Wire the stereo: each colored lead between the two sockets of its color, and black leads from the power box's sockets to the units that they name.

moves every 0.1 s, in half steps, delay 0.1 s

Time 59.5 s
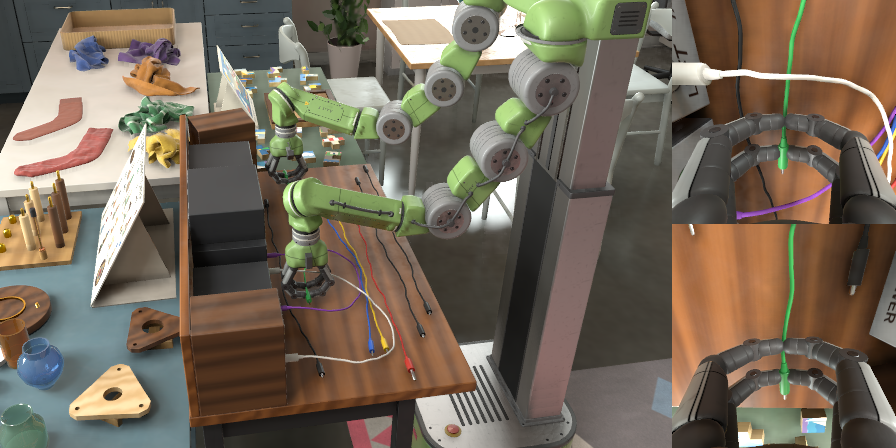C531 R475745717499600499403499476000t519493630i518507631m482510629r482490629e550695703 L493747586500600500599500517000t519507631i518493631m482489629r482510629e570698593

R520454441493472504500 L502474499500510500500
R517472426492468503500 L502482499500522500500
R516486419492466503500 L502488499500532500500
R515492418491466504500 L501492497500538500500
R513494419491468504500 L502492496500540500500
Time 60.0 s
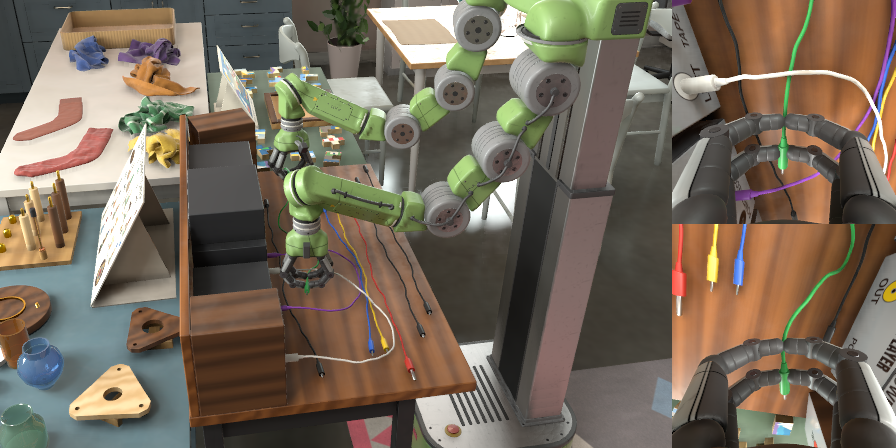C531 R479735699497600493413494451000t519493630i518507631m482510629r482490629e554696698 L494741586500600500600500498000t519507631i518493631m482489629r482510629e569697593

R513494419492468506500 L503490498500538500500
R513494419492466506500 L503490498500538500500
R515494418491466504500 L503492498500538500500
R513494416491468504500 L503492498500538500500
R512494417492468506500 L504494495500538500500
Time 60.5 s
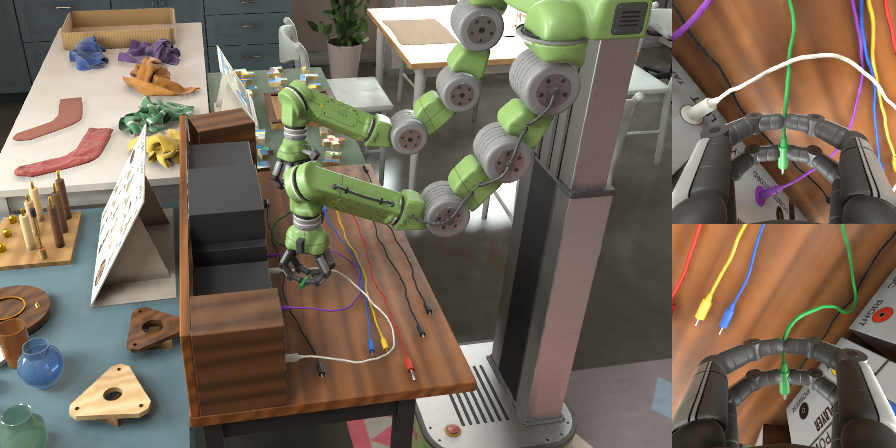C531 R482733677496599484432486428000t519493630i518507631m482510629r482490629e557697693 L494738585500600500593500463000t519507631i518493631m482489629r482510629e569697593

R513496419492468506500 L503492493500538500500
R513494419491466504500 L504494492500538500500
R513494419491466504500 L504496492500538500500
R513494419492468506500 L504498492500538500500t499484488
R514494421492468506500 L503498491500538500500
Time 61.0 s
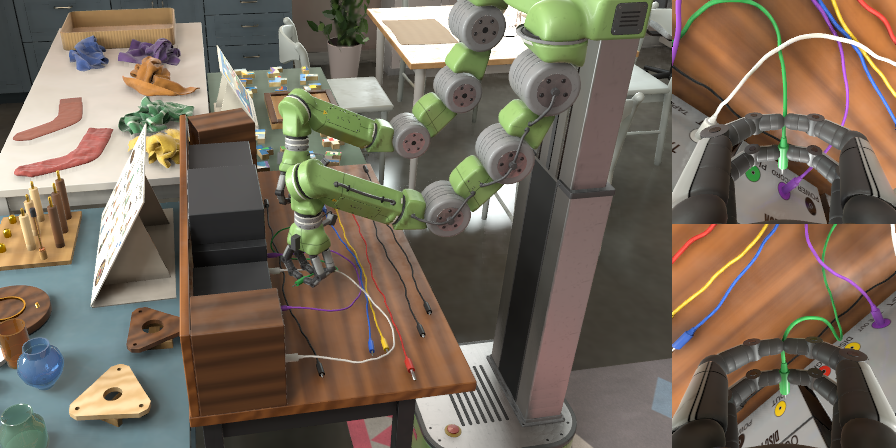C531 R484731654497597476458478412000t519493630i518507631m482510629r482490629e557697686 L495736583500600500574500433000t519507631i518493631m482489629r482510629e569696592

R513492419492468506500 L503498491500540500500
R513494419491468504500 L503502491500540500500
R513494419489466505500 L502504492500538500500
R513494419490466507500 L502508492500538500500
R513492419492468506500 L500510493500538500500
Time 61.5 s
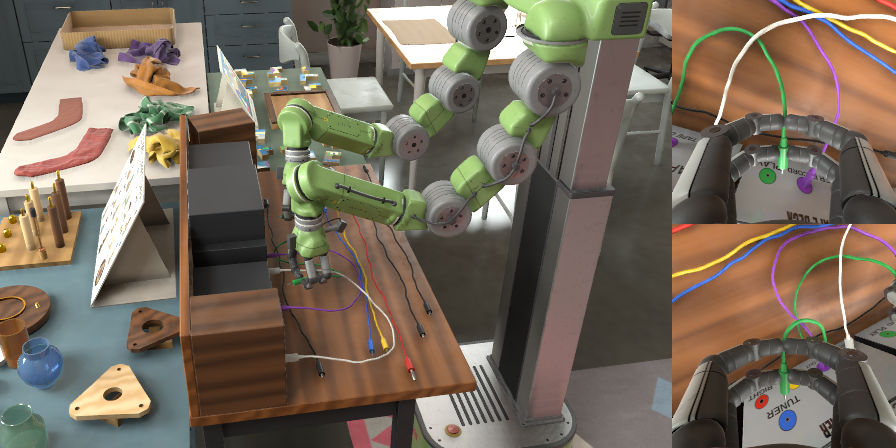C531 R487729632501595469488469406000t519493630i518507631m482510629r482490629e555695680 L495736581500600500545500411000t518507631i518493631m482489629r482510629e569696591

R511494420492468506500 L498510494500536500500
R510496421492468506500 L497512495498530501500
R506502423491470504500 L495516496498524501500
R495512446492482503500 L489522498
R487520470497494502500 L486524497500504500500
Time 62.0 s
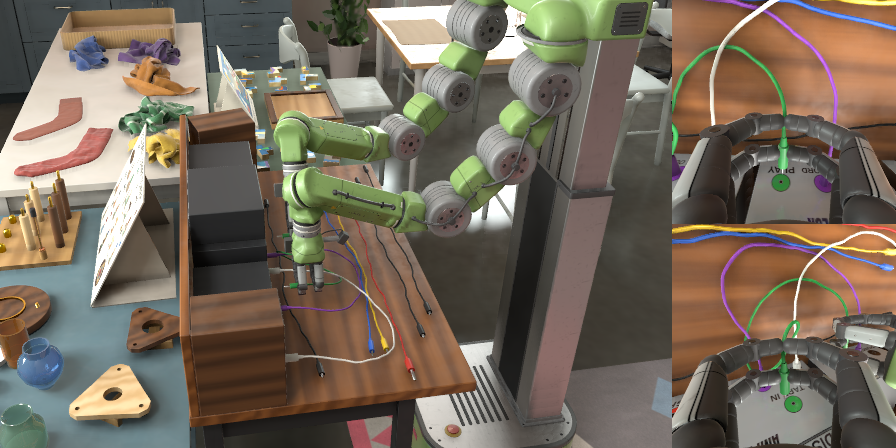C531 R489728610507593464516463409000t519493630i518507631m482510629r482490629e551690671 L494739579500600500518500402000t518507631i518493631m482489629r482510629e569695591

R488516489 L490518500
hold
R499502503
hold
hold
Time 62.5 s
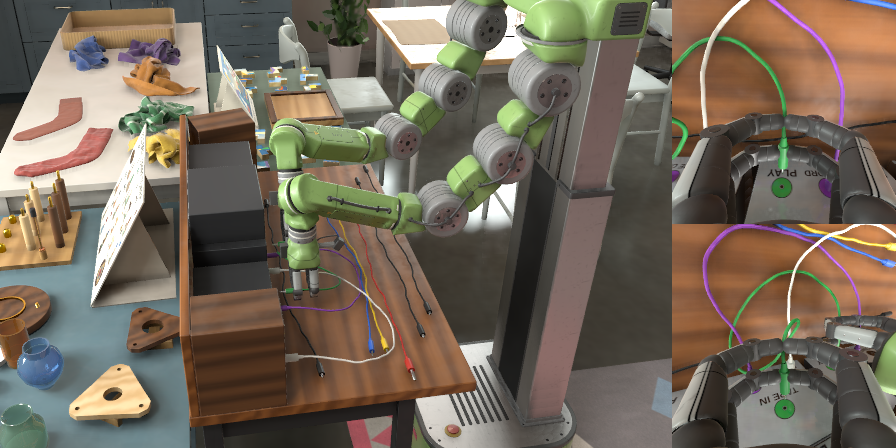C531 R486731608507593463517462409000t519493630i518507631m482510629r482490629e549689668 L492742579500600500518500402000t518507631i518493631m482489629r482510629e567695591

L500502500
hold
hold
hold
R503500501
R504500502 L502500503
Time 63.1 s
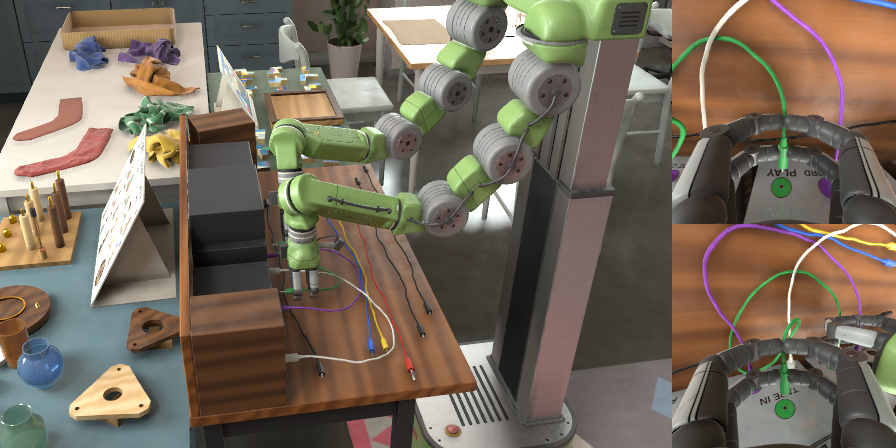C531 R486731608507593463517462409000t519493630i518507631m482510629r482490629e549689668 L492742578500600500518500402000t518507631i518493631m482489629r482510629e567695590

hold
L502500503
hold
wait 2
L498500501
R497500499 L496500501
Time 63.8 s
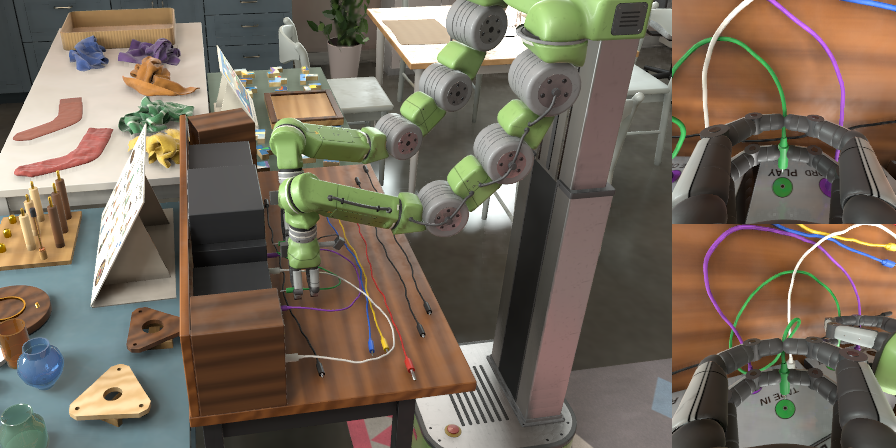C531 R487731608507593463517462409000t519493630i518507631m482510629r482490629e549689669 L492742579500600500518500402000t518507631i518493631m482489629r482510629e567695591

R493502500 L494500499
R493502500 L492500498
R494502499 L492498498
R494500499 L493498500
R496500501 L494500499
